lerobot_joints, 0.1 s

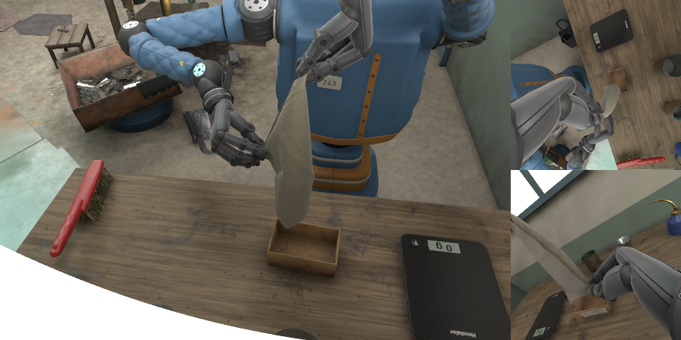R joints 77 77 -68 138 32 -36 132, 530 -182 994, 32 86 -39, 94 -35 0, 0, tips 15 37 124, 24 49 124, 6 44 123, -13 48 121. L joints 140 -15 -98 27 132 -108 160, 561 -98 1193, 21 -70 -68, 29 -63 73, 0, tips 16 -40 124, 24 -52 125, 6 -46 124, -13 -48 121. Torso joints 233. Camera 1049 -84 1478, -69 -14 -71, -17 99 -4
{"right_j1.pos": 76.9, "right_j2.pos": 77.1, "right_j3.pos": -67.8, "right_j4.pos": 137.8, "right_j5.pos": 32.4, "right_j6.pos": -35.5, "right_j7.pos": 132.3, "right_grip.pos": 0, "right_thumb_x.pos": 14.6, "right_thumb_y.pos": 37.1, "right_thumb_z.pos": 124.4, "right_index_x.pos": 23.7, "right_index_y.pos": 49.2, "right_index_z.pos": 124.4, "right_middle_x.pos": 5.6, "right_middle_y.pos": 44.2, "right_middle_z.pos": 123.2, "right_ring_x.pos": -12.6, "right_ring_y.pos": 47.9, "right_ring_z.pos": 121.1, "left_j1.pos": 140.4, "left_j2.pos": -14.7, "left_j3.pos": -98.2, "left_j4.pos": 26.6, "left_j5.pos": 132.3, "left_j6.pos": -107.5, "left_j7.pos": 159.9, "left_grip.pos": 0, "left_thumb_x.pos": 16.0, "left_thumb_y.pos": -39.8, "left_thumb_z.pos": 123.6, "left_index_x.pos": 23.9, "left_index_y.pos": -51.7, "left_index_z.pos": 125.3, "left_middle_x.pos": 5.6, "left_middle_y.pos": -46.2, "left_middle_z.pos": 124.2, "left_ring_x.pos": -12.6, "left_ring_y.pos": -47.6, "left_ring_z.pos": 121.3, "t1.pos": 232.5}

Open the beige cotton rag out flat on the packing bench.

{"right_j1.pos": 79.7, "right_j2.pos": 80.0, "right_j3.pos": -68.7, "right_j4.pos": 136.0, "right_j5.pos": 41.5, "right_j6.pos": -31.2, "right_j7.pos": 123.9, "right_grip.pos": 0, "right_thumb_x.pos": 19.2, "right_thumb_y.pos": 61.0, "right_thumb_z.pos": 115.5, "right_index_x.pos": 22.8, "right_index_y.pos": 36.9, "right_index_z.pos": 119.0, "right_middle_x.pos": 5.6, "right_middle_y.pos": 41.9, "right_middle_z.pos": 121.6, "right_ring_x.pos": -13.1, "right_ring_y.pos": 48.0, "right_ring_z.pos": 121.1, "left_j1.pos": 140.4, "left_j2.pos": -14.7, "left_j3.pos": -98.2, "left_j4.pos": 26.5, "left_j5.pos": 132.3, "left_j6.pos": -107.5, "left_j7.pos": 159.9, "left_grip.pos": 0, "left_thumb_x.pos": 19.0, "left_thumb_y.pos": -60.9, "left_thumb_z.pos": 114.6, "left_index_x.pos": 22.9, "left_index_y.pos": -37.2, "left_index_z.pos": 119.4, "left_middle_x.pos": 5.6, "left_middle_y.pos": -41.4, "left_middle_z.pos": 121.6, "left_ring_x.pos": -12.1, "left_ring_y.pos": -47.6, "left_ring_z.pos": 121.3, "t1.pos": 232.5}
